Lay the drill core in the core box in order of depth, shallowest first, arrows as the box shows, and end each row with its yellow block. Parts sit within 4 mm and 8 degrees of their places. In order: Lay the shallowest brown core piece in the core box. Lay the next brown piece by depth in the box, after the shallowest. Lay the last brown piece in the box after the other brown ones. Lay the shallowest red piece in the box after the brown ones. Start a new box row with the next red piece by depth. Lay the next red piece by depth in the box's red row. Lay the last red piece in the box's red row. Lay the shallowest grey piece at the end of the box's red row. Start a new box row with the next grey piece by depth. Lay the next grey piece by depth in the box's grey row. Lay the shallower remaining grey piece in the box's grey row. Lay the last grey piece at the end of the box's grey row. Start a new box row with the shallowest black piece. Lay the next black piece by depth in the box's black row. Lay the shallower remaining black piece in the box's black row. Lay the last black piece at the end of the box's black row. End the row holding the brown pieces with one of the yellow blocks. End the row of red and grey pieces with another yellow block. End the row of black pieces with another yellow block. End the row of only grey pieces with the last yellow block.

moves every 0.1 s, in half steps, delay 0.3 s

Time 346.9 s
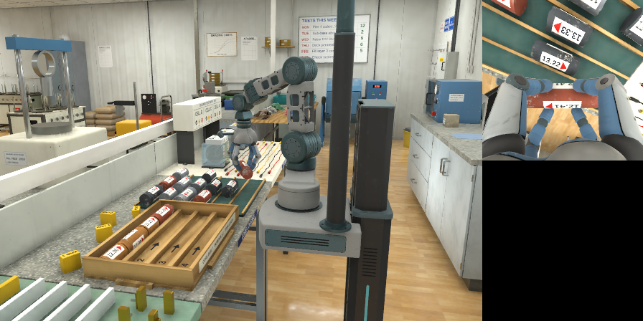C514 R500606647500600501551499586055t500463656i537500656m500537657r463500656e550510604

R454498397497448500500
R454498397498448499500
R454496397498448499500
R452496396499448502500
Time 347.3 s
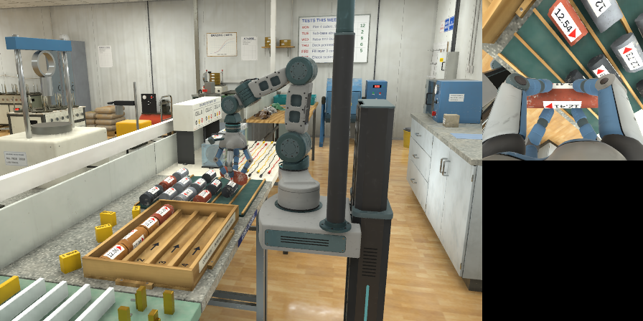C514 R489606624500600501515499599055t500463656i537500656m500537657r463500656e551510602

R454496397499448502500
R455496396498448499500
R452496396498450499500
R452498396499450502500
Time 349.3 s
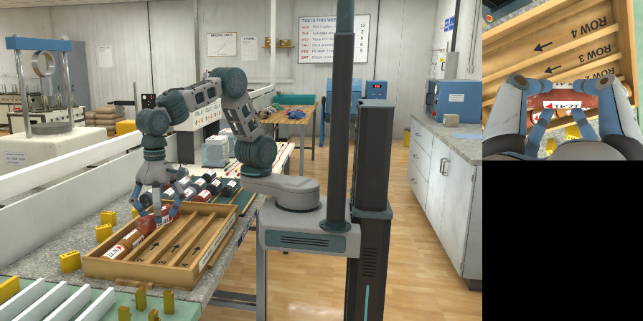C514 R439606516500600500402500482055t500463656i537500656m500537657r463500656e487519562

R486520473499484502500
hold
hold
R502496501
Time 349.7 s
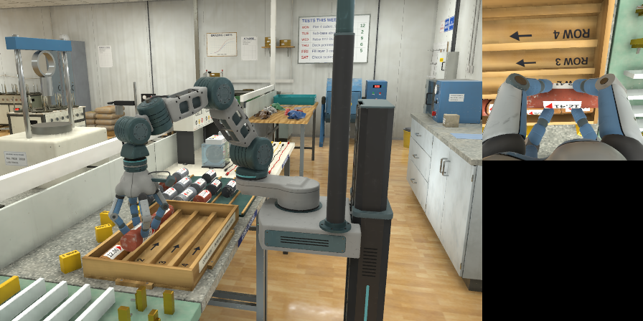C514 R430609497500600500414500450055t500463656i537500656m500537656r463500656e478525547

hold
R500506500
R500522497500502500500
R498538496
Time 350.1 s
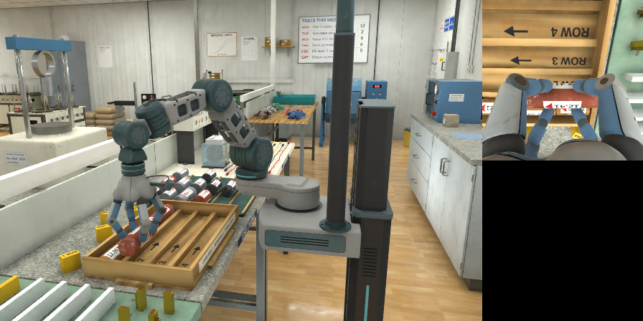C514 R430611496500600499415500448055t500463656i537500656m500537656r463500656e477526546

R497548492
R500542494
R500530497e494516495
R500516500e497512500
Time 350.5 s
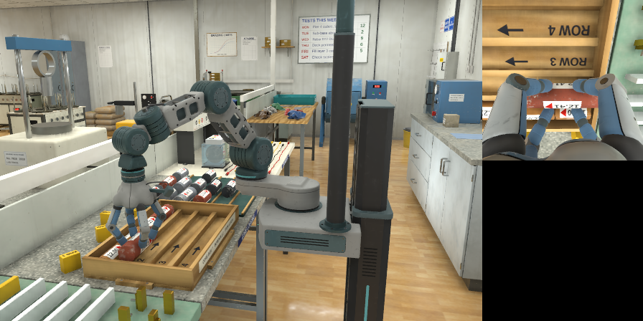C514 R429616495500600500414500448055t500463656i537500656m500537656r463500656e476527545

Rt500522491i463499481m501463480r537499480
hold
hold
hold
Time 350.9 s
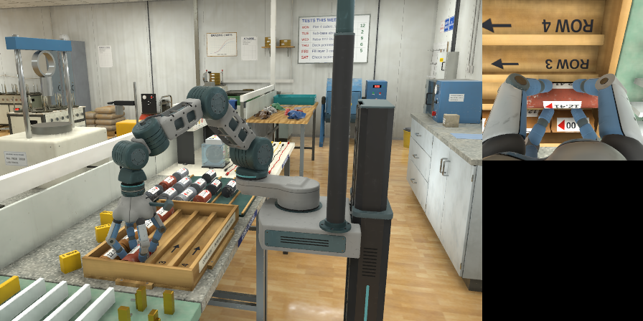C514 R429624494500600500414500448055t500463656i537500656m500537656r463500656e474531543

hold
R500498500t500517494i471499487m501471487r529499487
R500496500t500506499i490500497m500490497r510500497
R502490501t500499500i501500500m500501500r499500500
R502482501t500497500i503500500m500503500r497500500
R504460511t500495500i505500500m500505500r495500500
R506446524t500491501i510500501m500511501r489500501
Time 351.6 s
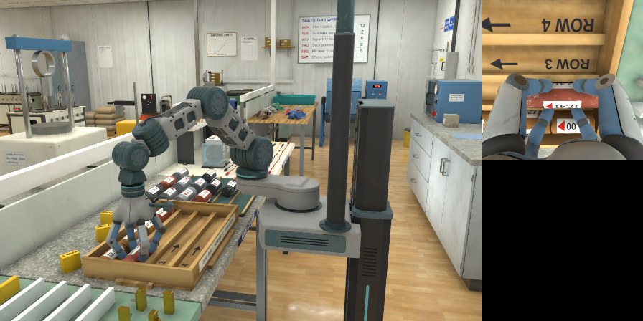C514 R429624494500600500414500448055t500462656i538500656m500537657r463500656e474531543

R514440551t500492501
R522448579i506500501
R525468597500502500500i503500500
R528488606t500498500i502500500m500502500r498500500
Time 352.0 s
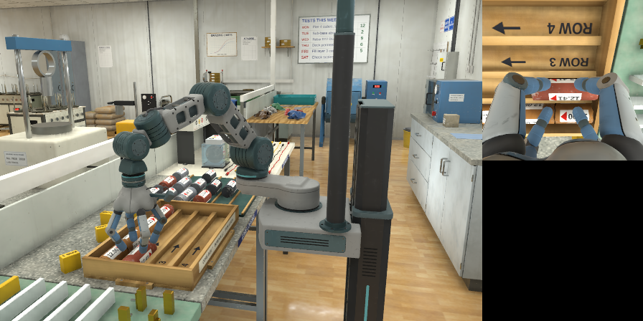C514 R429616496500600499414499448065t500457656i542500657m500542657r458500657e477528546

R530498607
R528498608
R528498608501502498500t500500501
R527500607
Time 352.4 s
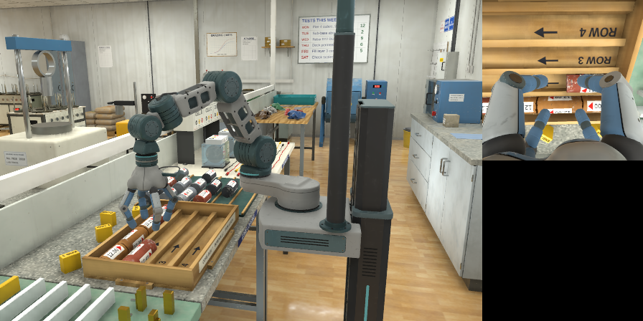C514 R434609513499600499414499449076t500452657i548500657m500548657r452500657e486520562

R528500606
R528500606
R528500608
R528500608501502498500
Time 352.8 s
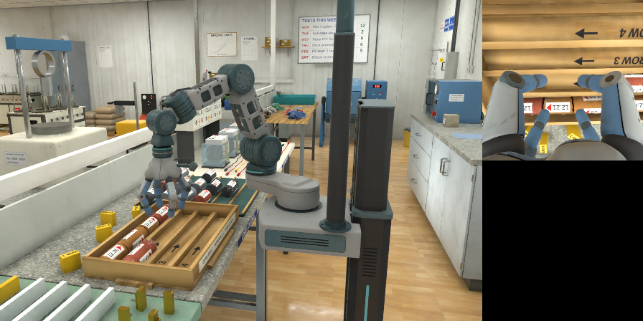C514 R441609539499600499414499450079t500451658i549500657m500549657r451500657e496515577

R528500608
R527500607
R528500606
R530500607503502500500
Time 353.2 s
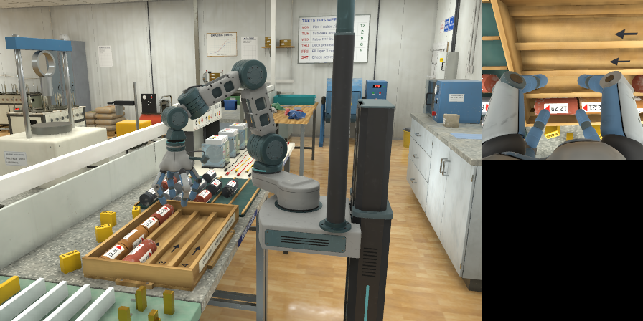C514 R447609562499600499413499450079t500451658i549500657m500549657r451500657e507512589

R528500608
R527502607
R526510601
R524522592e515506526
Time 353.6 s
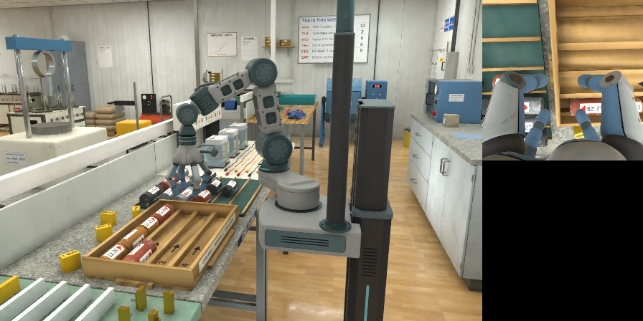C514 R454609585499600499413499451079t500451658i549500657m500549657r451500657e517511598

R516534564
R510536535
R502524513
hold
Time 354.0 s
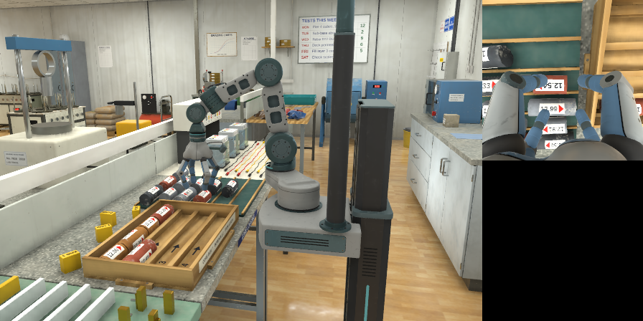C514 R460611607500600500413499451079t500451658i549500657m500549657r451500657e523511603

R500500500500502500500
hold
hold
R500518500
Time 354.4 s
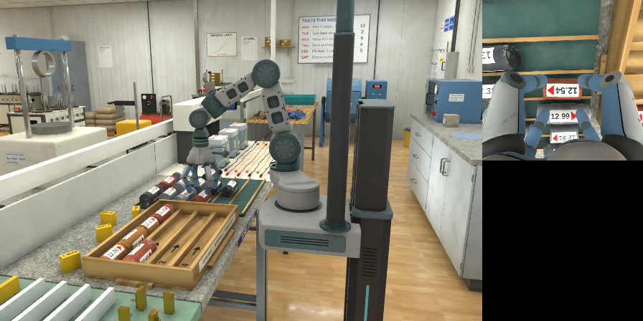C514 R461617611500600500413500451079t500451658i549500657m500549657r451500657e521512605

R498534499
R497538500501498498500
R499530502
R500518500502500501500
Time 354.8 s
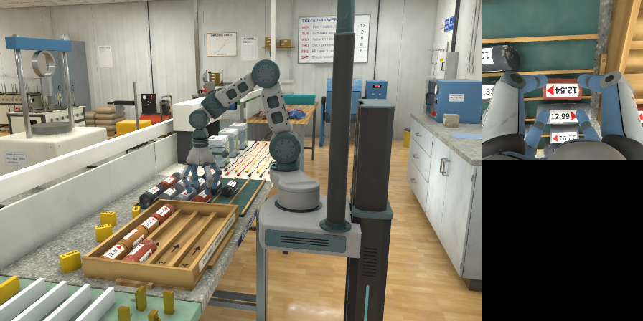C514 R461617611500600500412500452079t500451658i549500657m500549657r451500657e520512605

hold
hold
hold
Rt500506500i495500500m500495500r505500500
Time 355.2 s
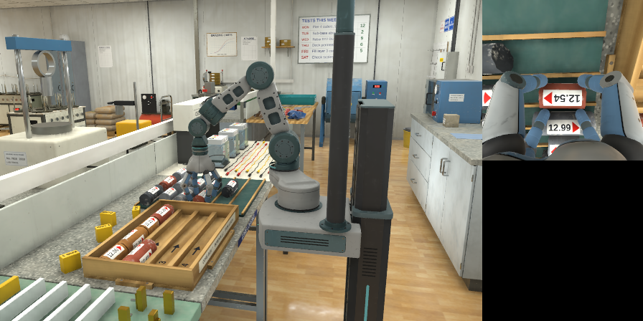C514 R461625611500600500413500451079t500451658i549500657m500549657r451500657e516514605

hold
Rt500506500m500495500
Rt500506500i495500500m500495500r505500500
R500500500t500500499i495500500m500495500r505500500
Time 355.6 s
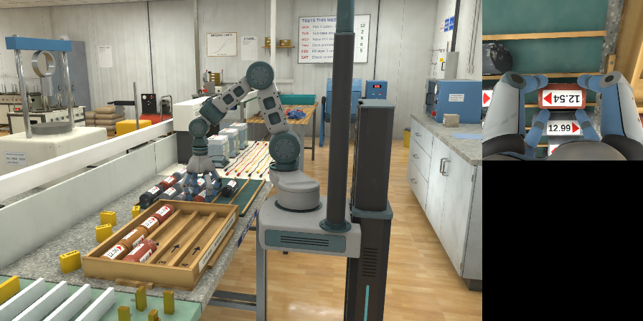C514 R461625611500600501413500451074t500454658i547500657m500547657r453500657e516513605

Rm500495500r505500500
Rt500506498i494500498m500493498r507500498
Rt500518495i477500492m500477492r523500492
Rt500528490i463500483m500463483r536500483
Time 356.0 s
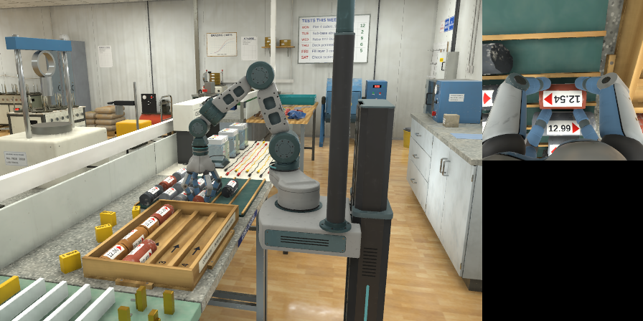C514 R461625611500600501413500451065t500458658i542500658m500542658r457500658e516513605

Rt500528488i460500480m500459479r540500480
R500498500t500526489i462500482m500460480
R500488500
R500472500
R500448497
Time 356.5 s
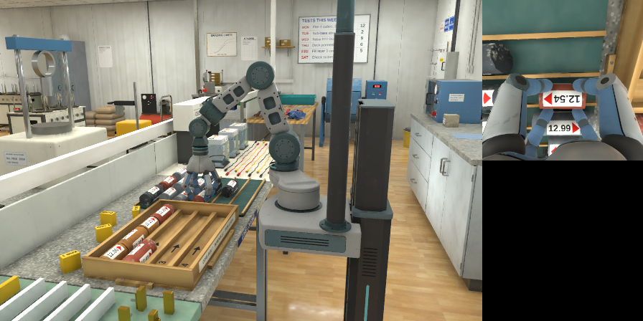C514 R461624611500600501413500451057t500463656i538500656m500539657r461500656e516513605

R498428490
R490426462
R480438431
R476464408
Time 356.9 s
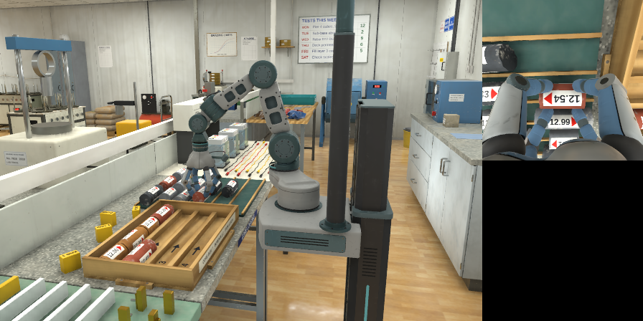C514 R461621611500600501413500451055t500464656i537500656m500538656r462500656e520512605

R474484399498498499500
R472494397i464501482m499461480r538501481
R472498397500498500500i464501482m499461480r538501481
R473498396i464502482m499461480r538502481
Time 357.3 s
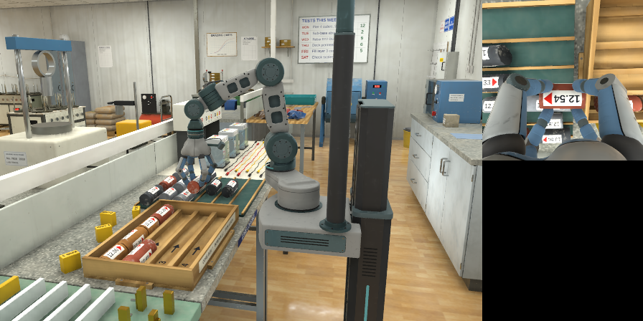C514 R457606598500600501413500451055t500464656i537500656m500538656r462500656e523511601

R473498396i464502482m499461480r538502481
R472498397498498499500i464502482m499461480r538502481
R472498397i464502482m499461480r538502481
R473498396499498502500i464502482m499461480r538502481
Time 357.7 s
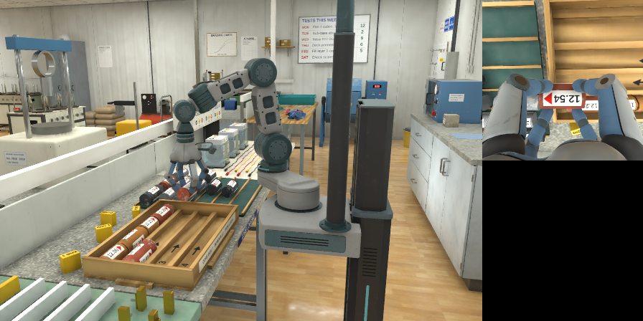C514 R451606576500600501413501450055t500464656i537500656m500538656r462500656e514511595

R475498397i464502482m499461480r538502481e455514451
R474498399i464502482m499461480r538502481e452522448
R472498400500498500500i464502482m499461480r538502481e451522443
R474504401i464502482m499461480r538502481e455514438
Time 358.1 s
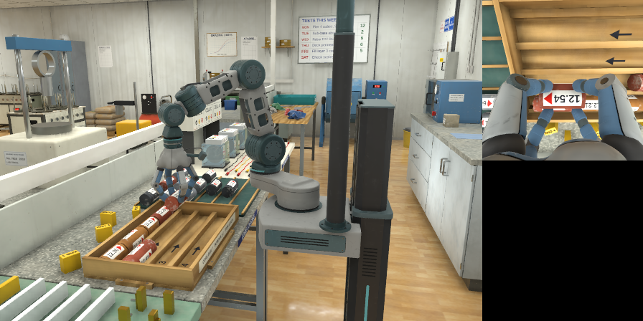C514 R446606557501600501414501450055t500464656i537500656m500538656r462500656e503512585

R476510408i464503482m499461480r538503481e458516441
R482518432497498500500i464503482m499461480r538503481
R491522461i464503482m499461480r538503481
R496516483499500502500i464503482m498461480r538503481
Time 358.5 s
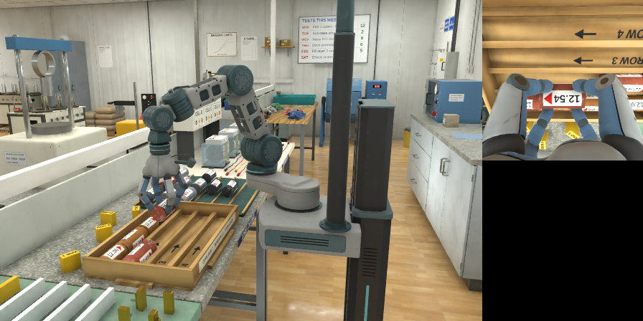C514 R440606535501600501414501449055t500464656i537500656m500538656r462500656e492516573

Ri464503482m498461480r538503481
Rt500524490i464503482m498461480r538503481
Ri464503483m498461480r538503481
Ri464503483m498461480r538503481
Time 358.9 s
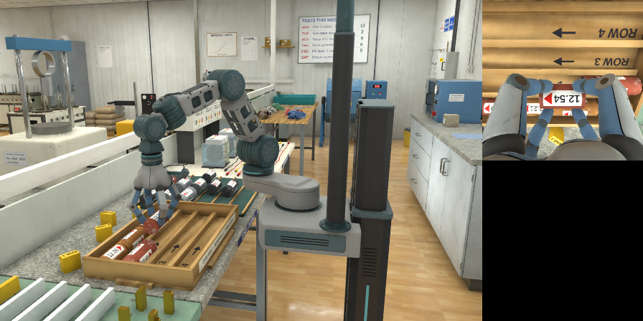C514 R436611522501600501415501448055t500464656i537500656m500538656r462500656e487519565

Ri464503483m498461480r538503481
R498508499i464503483m498461480r538503481
R497526497i464503483m498461480r538503481
R497542497i464503482m498461479r538503480
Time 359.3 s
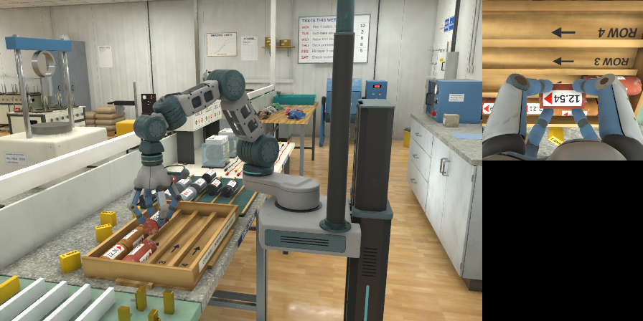C514 R436611522500600501415501448055t500464656i537500656m500538656r462500656e487519565

R497548495i464504482m498461479r538503480
R500544494i464504482m498461479r538503480
R501532496i464504482m498461479r538504480
R501518498i464504482m498461479r538504480
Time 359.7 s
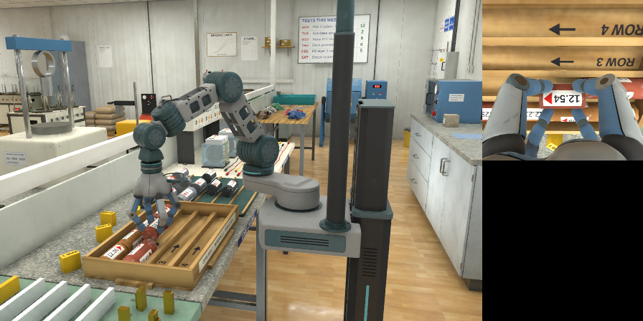C514 R436618521500600501415501448055t500464656i537500656m500538656r462500656e485521564

Ri464504482m498461479r538504480
Ri464504482m498461479r538504480
Ri464504482m498461479r538504480
Ri464504482m498461479r538504480
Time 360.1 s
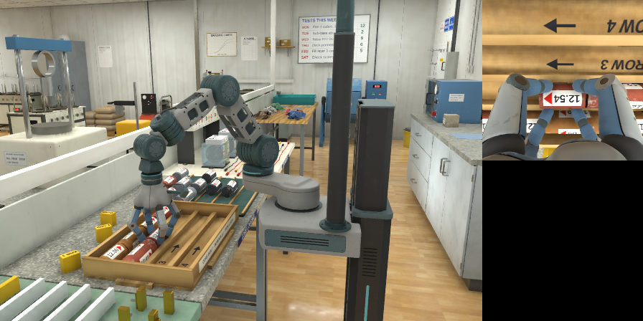C514 R435624520500600501415501448055t500464656i537500656m500537656r462500656e483523561

R500498500t500512496i481502493m499479492r521502492
Rt500501500i499500500m500501500r499500500
R500496500t500498500i502500500m500502500r498500500
R500494500t500496500i504500500m500504500r496500500
R500486503t500491500i509500500m500508500r492500500
R499472504t500489501i510500501m500509501r491500501
R497454519t500493501i507500501m500507501r494500501
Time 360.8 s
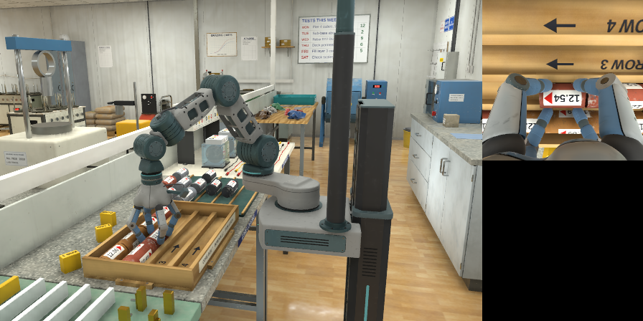C514 R435624520500600500415500448059t500462656i539500657m500540657r460500656e483523561

R495438540
R493440567m500501500
R489460590i501500500
R486482606
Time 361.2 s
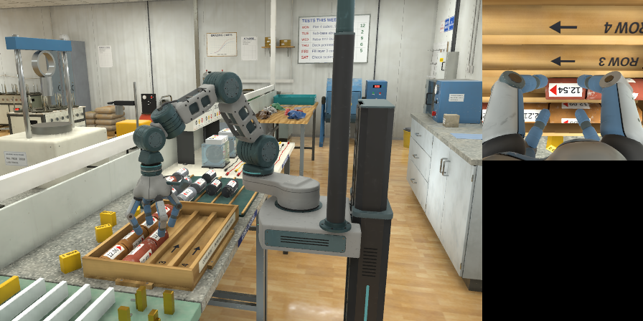C514 R435616523500600500415500448078t500452657i548500657m500548657r452500657e485521564

R485494610t500499501
R486498612
R486500609500498500500
R485502610
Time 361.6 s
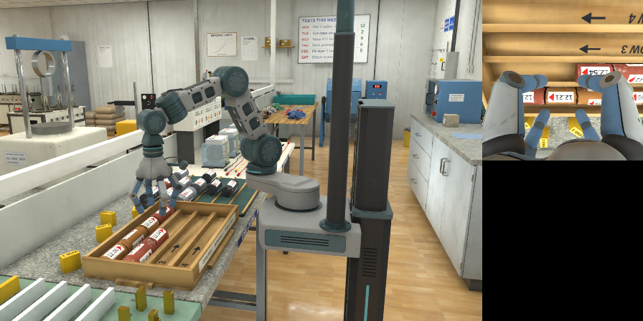C514 R433609543500600500415500448078t500452657i549500657m500549657r452500657e490517575

R485500610
R486500609
R486500609e506508542
R485500610502498501500e503512542
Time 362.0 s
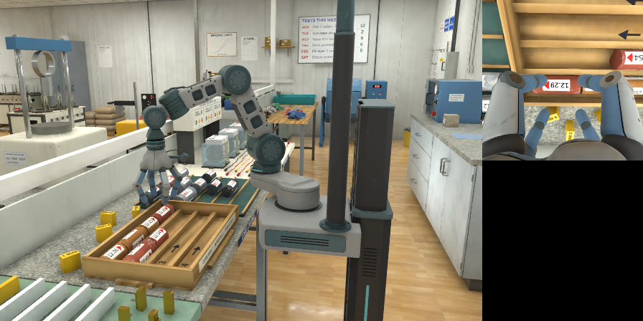C514 R430609567500600500415500447079t500451658i549500657m500549657r452500657e493516586

R486500612
R486500609
R486500609
R485500610
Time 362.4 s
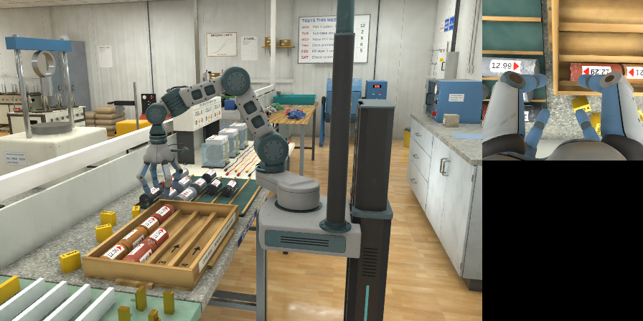C514 R427609591500600500416500446079t500451658i549500657m500549657r452500657e494518595

R486500612
R486500609500498500500
R486500609
R485500610
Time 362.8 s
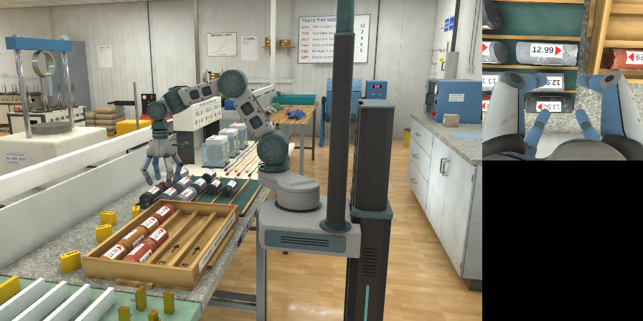C514 R424609611500600500416500446079t500451658i549500657m500549657r452500657e492520603

R485500610
R486506606
R487518602502498501500
R488530582
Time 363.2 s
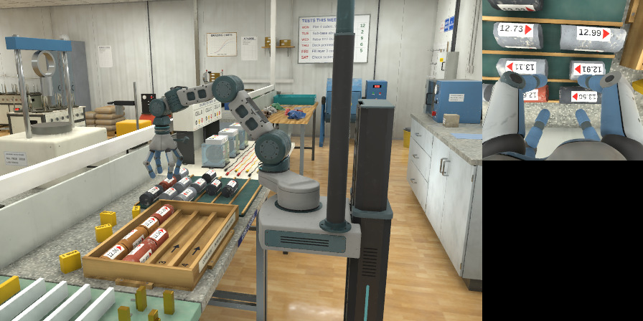C514 R421609638500600499416500445079t500451658i549500657m500549657r452500657e487525613

R493538552e487536528
R496532523
hold
R500502500
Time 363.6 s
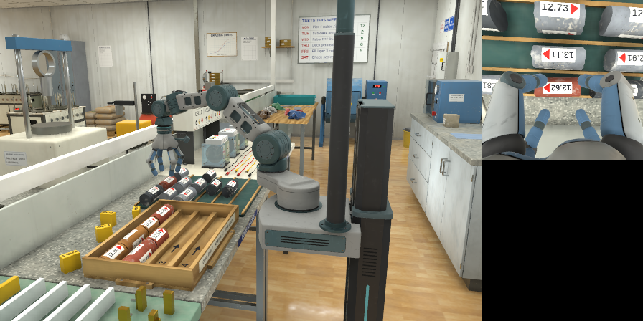C514 R419612657500600499417500445079t500451658i549500657m500549657r452500657e481534623

hold
hold
R500520497
R500536497
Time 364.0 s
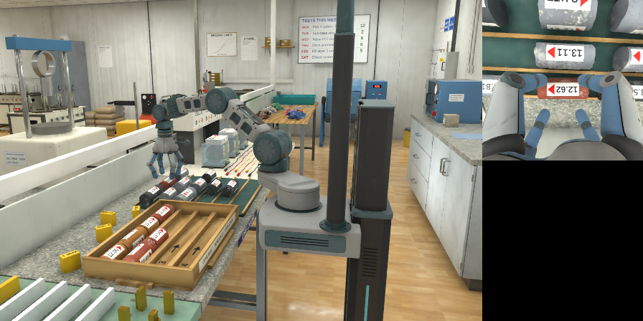C514 R419616660500600500417500445079t500451658i549500657m500549657r452500657e481537625

R500540497501500498500
R498530499
R500518497
hold
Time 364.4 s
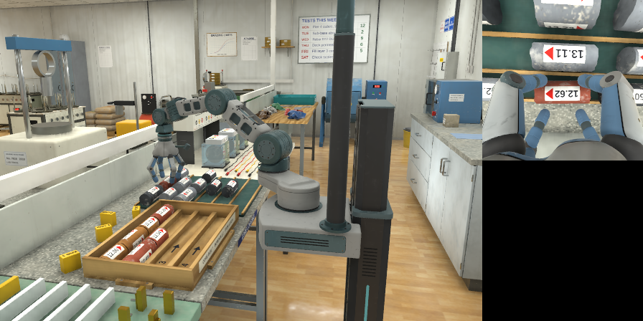C514 R419621659500600500417500445079t500451658i549500657m500549657r452500657e480538626

hold
hold
Rt500506500i495500500m500495500r505500500
hold
Rt500506500i495500500r505500500
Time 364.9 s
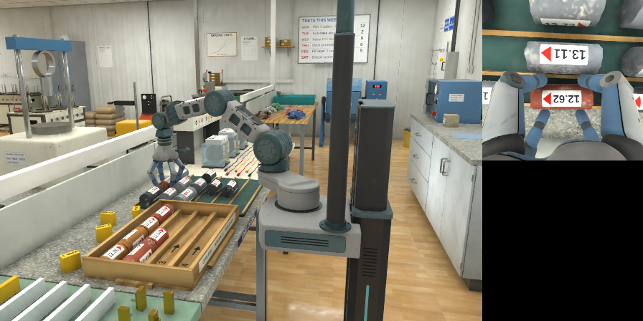C514 R419625659500600500417500445079t500451658i549500657m500549657r452500657e479539626

Rt500506500i495500500m500495500r505500500
Rt500506500i495500500m500495500r505500500
Rt500501499i495500500m500495500r500500501
Rt500506498i493500498m500493498r507500498
Rt500517494i477500492m500477492r524500492
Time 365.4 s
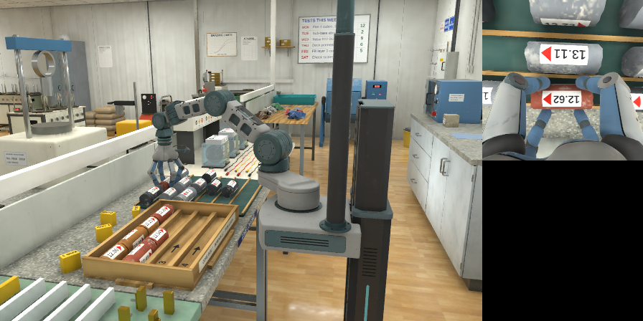C514 R419625659500600500417500445066t500458658i543500657m500543657r457500658e479539625

Rt500526490i463500484m500463484r539500483
Rt500528488i460500480m500459480r542500479
R500498500t500526489m500461481
R500488500i462500481r540500480
R500472500
R501446498
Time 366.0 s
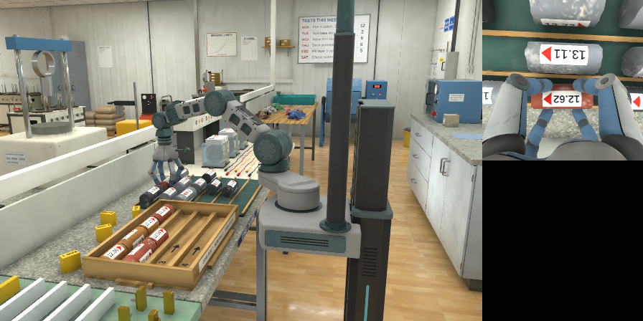C514 R419624659500600500417500445057t500463656i538500657m500539657r460500657e479539626

R502428491
R507424461
R513436429
R520458406
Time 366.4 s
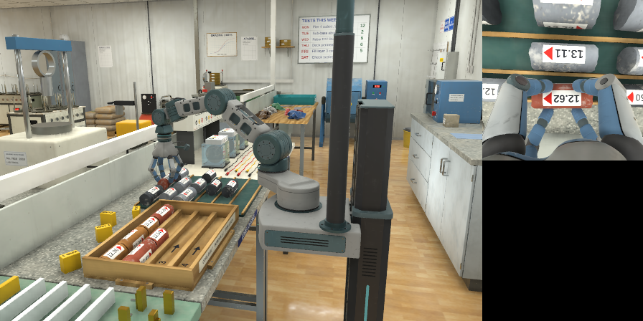C514 R419621659501600500417500445054t500464656i537500656m500537656r462500656e480537625

R523480399500502500500
R524494395e541466458
R523496393
R523496396
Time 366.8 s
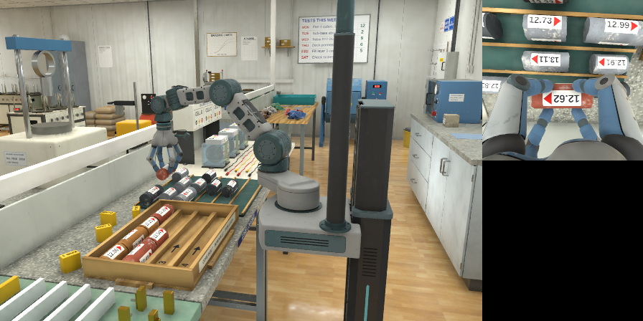C514 R421607646500600501417500445054t500464656i537500656m500537656r462500656e486527617

R521498395
R523498393500502500500
R523496393
R521496395
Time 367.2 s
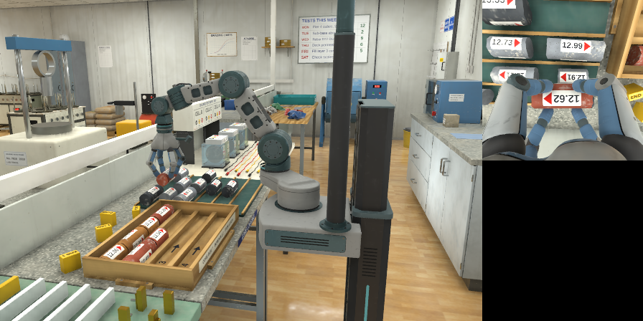C514 R426606623500600501416500445054t500464656i537500656m500537656r462500656e494521608

R521496395
R523496396498502499500
R523496396
R521498395
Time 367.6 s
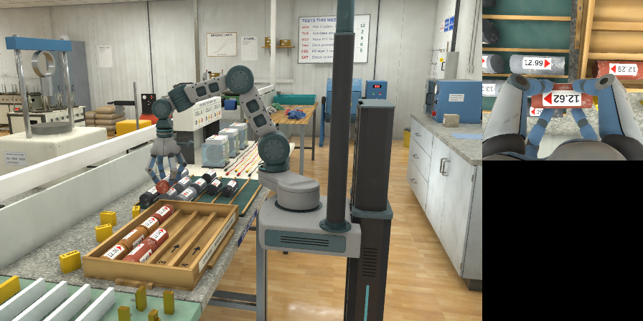C514 R430606601499600501416500446054t500464656i537500656m500537656r462500656e499516599

R523498393
R523498393t500524491m499463481
R523498396497500500500
R522502400497502500500m499463481
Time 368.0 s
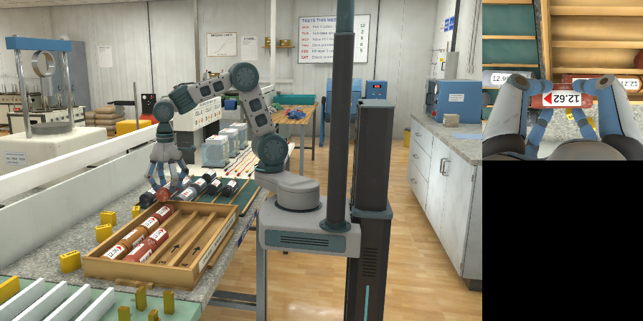C514 R434606581500600501415500447054t500464656i537500656m500537656r462500656e501514592

R520508409m499463480
R514516431500500500500m499462481e485510471
R508522457m499463481
R504514483m499463481
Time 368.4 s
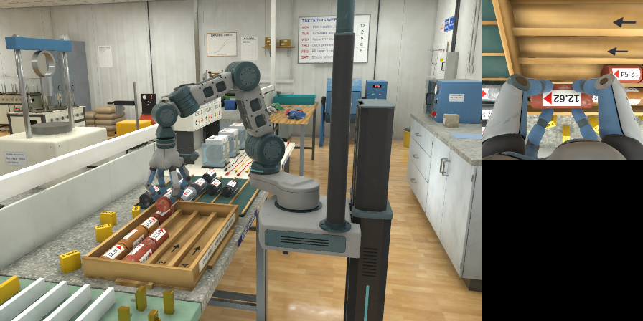C514 R439606558500600501415500448054t500464656i537500656m500537656r462500657e500513584

Rm499463481
Rm499463481
Rm499463481
Rm498463481
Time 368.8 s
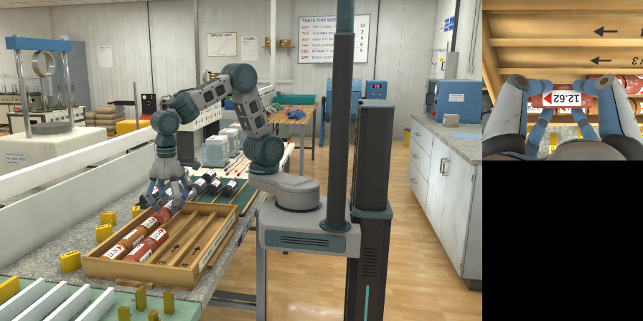C514 R442611545500600501414500448054t500464656i537500656m500537656r462500657e497515579

R500498500m498463481
R501508498m498463481
R500526497m498463481
R500540494m498463481
